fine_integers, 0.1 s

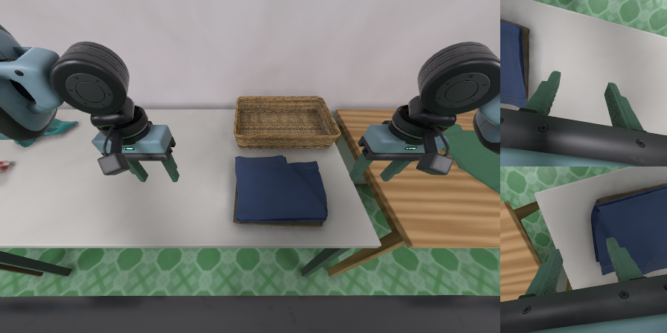R 428 -268 234, 1 0 -100, 1 100 0, 60. L 427 201 234, 0 1 -100, 0 100 1, 60. Base. Head 0 50. Camera 191 -1 545, 64 0 -77, 0 -100 0
42766,-26822,23374,115,31329,14,5959,42708,20099,23409,-17,31393,139,5987,0,0,0,-18,8720

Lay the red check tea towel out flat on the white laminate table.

42786,-26765,23381,113,31333,-11,5959,42726,20134,23355,-17,31397,128,5987,103,2278,2,-17,8720
